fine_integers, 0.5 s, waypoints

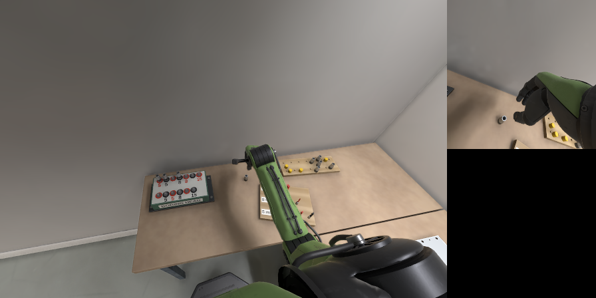R 529 -265 133, 3 -1 -100, 94 -35 4, 23, tips 15 28 124, 24 65 125, 6 66 125, -10 41 66. Base. Head -17 49. Camera 125 -23 755, 63 -20 -75, -30 -96 0
52949,-26478,13337,25580,17737,327,2276,1493,2792,12440,2355,6542,12543,630,6592,12525,-984,4056,6566,0,0,0,-3002,8499

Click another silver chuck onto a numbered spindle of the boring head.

52873,-26451,4730,25078,18494,300,1546,1531,3333,12369,2361,6274,12510,629,6240,12491,-983,4040,6562,2,0,-6,-2972,8503
